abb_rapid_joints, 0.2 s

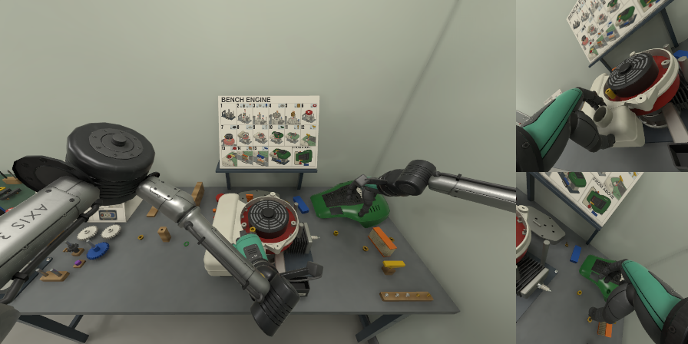R joints 95 76 -109 109 59 -47 47, 497 -331 273, -1 0 -100, 100 0 -1, 59, tips 15 10 125, 24 84 126, 6 84 126, -10 40 66, -21 39 59. L joints 95 4 -127 122 42 -106 146, 349 23 225, 30 16 -94, -88 -32 -34, 54, tips 16 -12 124, 25 -80 126, 7 -81 126, -10 -43 56, -22 -42 51. Torso joints 389. Base. Head 0 35. Camera 95 0 703, 81 0 -59, 0 -100 0
T_ROB_R: MoveAbsJ [94.8,75.9,-108.6,109.2,59.3,-47.1,46.8], vmax, fine, tool0;
T_ROB_R: g_MoveTo 58.8;
T_ROB_R: Set_thumb [14.9,9.9,124.5];
T_ROB_R: Set_index [23.8,83.6,125.7];
T_ROB_R: Set_middle [6.2,83.9,125.7];
T_ROB_R: Set_ring [-9.9,40.3,66.1];
T_ROB_R: Set_little [-21.2,39.4,59.1];
T_ROB_L: MoveAbsJ [95.5,4.1,-126.8,121.8,42.1,-105.5,146.3], vmax, fine, tool0;
T_ROB_L: g_MoveTo 54.0;
T_ROB_L: Set_thumb [15.6,-11.6,124.3];
T_ROB_L: Set_index [24.7,-80.3,125.6];
T_ROB_L: Set_middle [6.8,-80.8,125.9];
T_ROB_L: Set_ring [-9.8,-43.2,55.6];
T_ROB_L: Set_little [-21.9,-42.1,50.7];
Set_torso [388.9];
Set_base [0.0,0.0,0.0];
Set_head [0.1,35.5];

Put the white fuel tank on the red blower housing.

T_ROB_R: MoveAbsJ [94.9,76.0,-108.6,109.3,59.3,-47.1,46.8], vmax, fine, tool0;
T_ROB_R: g_MoveTo 59.2;
T_ROB_R: Set_thumb [14.6,9.9,124.6];
T_ROB_R: Set_index [24.0,84.2,125.6];
T_ROB_R: Set_middle [6.1,84.1,125.7];
T_ROB_R: Set_ring [-9.9,40.4,66.0];
T_ROB_R: Set_little [-21.4,39.5,58.9];
T_ROB_L: MoveAbsJ [95.3,3.8,-127.0,121.7,42.0,-105.9,146.6], vmax, fine, tool0;
T_ROB_L: g_MoveTo 57.0;
T_ROB_L: Set_thumb [15.6,-9.6,124.3];
T_ROB_L: Set_index [24.7,-82.2,125.7];
T_ROB_L: Set_middle [6.8,-82.7,125.9];
T_ROB_L: Set_ring [-9.9,-43.5,55.5];
T_ROB_L: Set_little [-21.2,-41.3,51.4];
Set_base [0.0,-0.1,0.0];
